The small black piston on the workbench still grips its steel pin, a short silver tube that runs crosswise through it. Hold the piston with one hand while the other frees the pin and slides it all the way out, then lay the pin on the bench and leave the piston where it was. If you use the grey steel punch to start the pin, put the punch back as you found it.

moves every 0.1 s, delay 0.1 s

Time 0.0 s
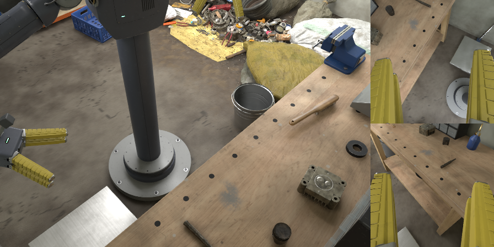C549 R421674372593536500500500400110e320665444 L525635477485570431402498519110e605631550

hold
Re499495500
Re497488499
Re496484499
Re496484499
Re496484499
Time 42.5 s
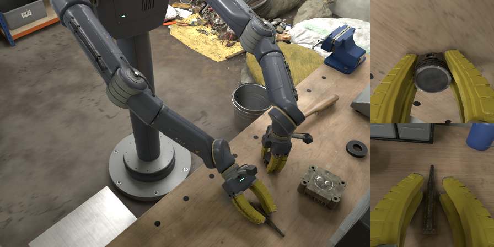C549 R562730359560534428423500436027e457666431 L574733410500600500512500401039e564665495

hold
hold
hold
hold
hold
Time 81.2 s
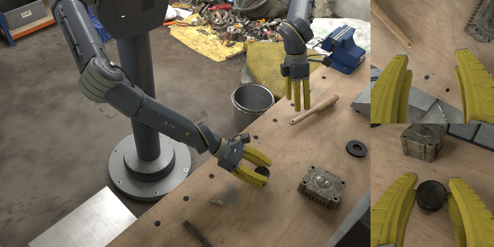C549 R564723391586541470467501406047e444649420 L595695445519593468503467406071e604649548

R494500459499511500500
R494500459499512500500e508504505
R494500459500512501500e507508505
R495501460500512501500
R496500462500511500500e511511508
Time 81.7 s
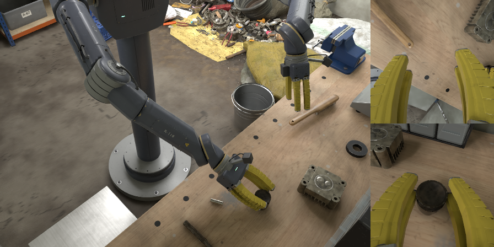C549 R561723369578541453448500414047e447651421 L595695445519593468503467406071e604649548

R498500466500510500500e514513510
R502501471500508500500e518514513
R508500478499505500500
R510502485499503500500
R510503488500503500500
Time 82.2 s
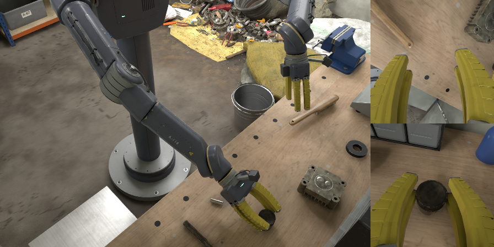C549 R563723354571541443438500422047e455658427 L595695445519593468503467406071e604649548

R508504492
R507503495
R503503498
R502502500
hold
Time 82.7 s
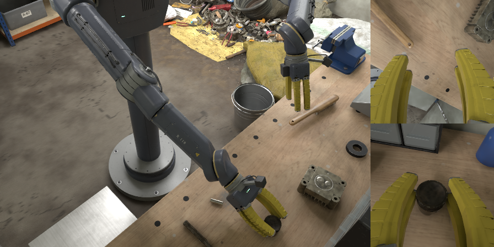C549 R566725350570541442436500423047e464666436 L595695445519593468503467406071e604649548

R500501500
hold
hold
R500501500500500500511
hold
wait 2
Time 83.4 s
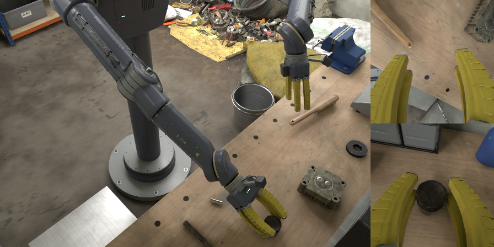C549 R566725350570541442436500423047e465667437 L595695445519593468503467406071e604649548

hold
hold
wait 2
R499500501
R498500501
R495500504
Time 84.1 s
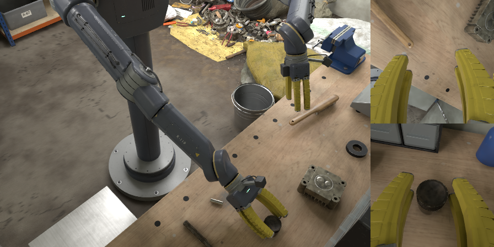C549 R566725351570541442436500423059e464667437 L595695445519593468503467406071e604649548

R490500509
R487499513500500500463
R486499514
R490499512e480490485
R494499506
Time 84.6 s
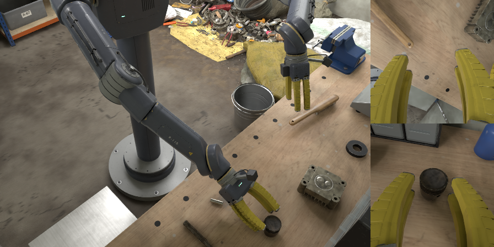C549 R560725356570541441436500423052e454658427 L595695445519593468503467406071e604649548

hold
hold
hold
hold
R501500498
R503500496
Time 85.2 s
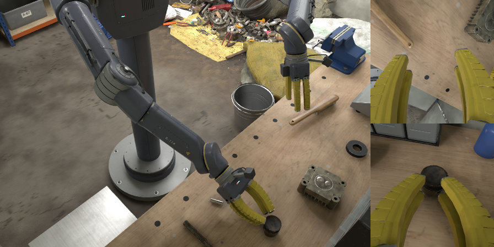C549 R559725357570541441436500423023e451657425 L595695445519593468503467406071e604649548

R505500495
R507500495
R507500494
R507501493
R507501493
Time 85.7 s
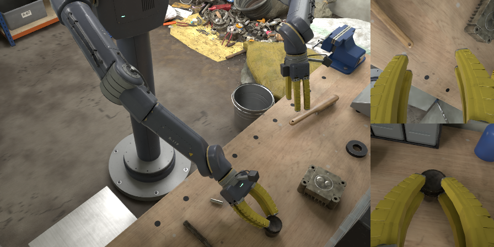C549 R562725354570541442436500423023e456659428 L595695445519593468503467406071e604649548

R506501493
R506500493
R506500493
R506500496
R503500498500500500497
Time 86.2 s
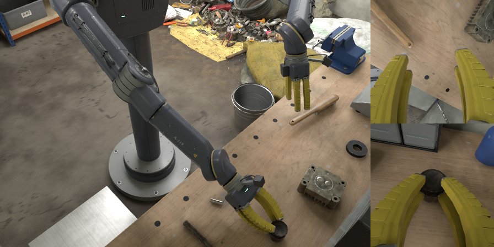C549 R565725351570541442436500423023e463666435 L595695445519593468503467406071e604649548

R501500499
hold
hold
hold
hold
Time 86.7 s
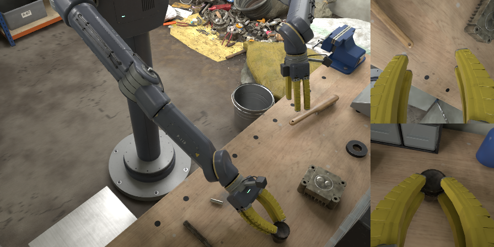C549 R566725350570541442436500423022e465668438 L595695445519593468503467406071e604649548

hold
R498500501
R495499503500501500540
R491498507500500500540
R486496511500500500540
R478490513501499501540e462469468
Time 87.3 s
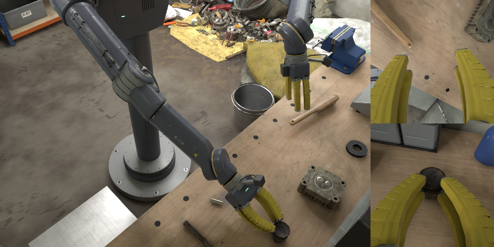C549 R564725352570541441436500424022e461663432 L595695445519593468503467406071e604649548

R471483515502499502540e457461468
R463475515503498504540e454453470
R458471516504498505531e451451474
R455469515504498505500
R454470516505498505500e452453484
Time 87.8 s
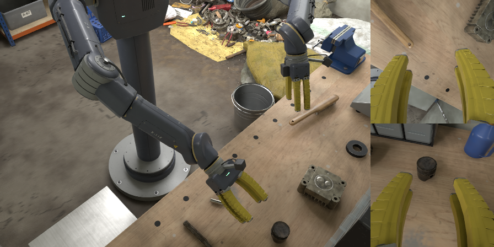C549 R548714359569546443437500423063e438642417 L595695445519593468503467406071e604649548

R455470516505498505500e452457489
R456469515504498505500e452462492
R461473513504498504500e458468496
R467478511504498504500e464475498
R478486507
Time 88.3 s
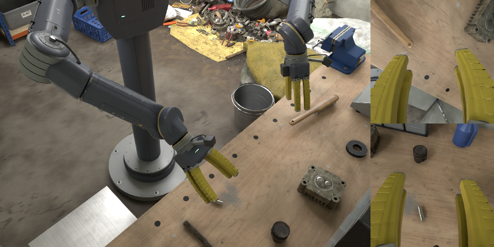C549 R525699367566554449439500421081e413622411 L595695445519593468503467406071e604649548

R489493503
R497498501
hold
hold
hold
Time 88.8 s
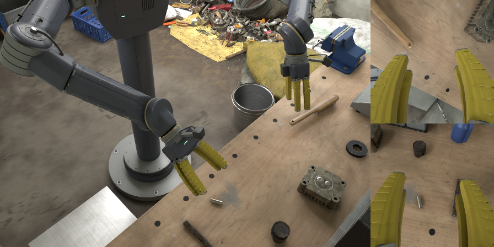C549 R519694369566557451440500420081e407617411 L595695445519593468503467406071e604649548

hold
hold
hold
hold
hold
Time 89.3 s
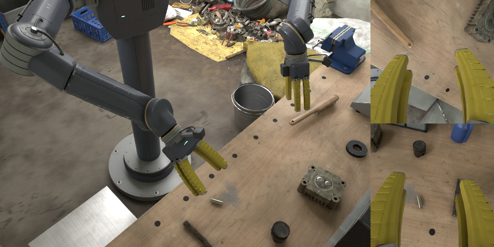C549 R519694369566557451440500420081e407617411 L595695445519593468503467406071e604649548

hold
hold
hold
hold
hold
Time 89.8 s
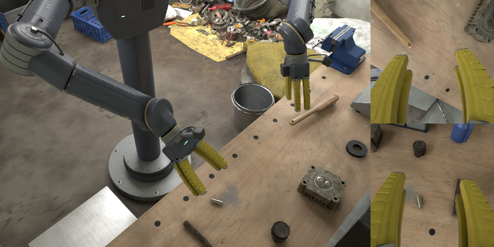C549 R519694369566557451440500420081e407617411 L595695445519593468503467406071e604649548

done
